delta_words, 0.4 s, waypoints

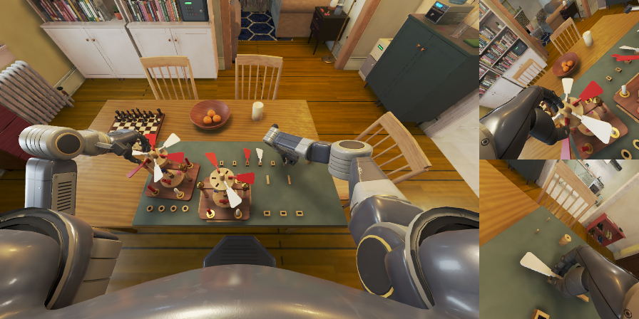R 253 734 448, -1 100 -1, 100 1 0, 1, tips 15 38 124, 24 54 125, 6 55 125, -10 40 63, -21 39 57. L -342 465 310, 0 100 0, -17 0 -99, 36, tips 15 -21 125, 24 -72 126, 6 -72 125, -10 -40 66, -21 -39 60. Base. Head 0 58. Camera 783, 0 85 53, 100 0 0

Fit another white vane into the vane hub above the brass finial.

R up 8 close 1t502516494i498491497m499493496r500500496l501501497 L right 0 open 1t500500500i500500500m500500500l499500500 B500500500
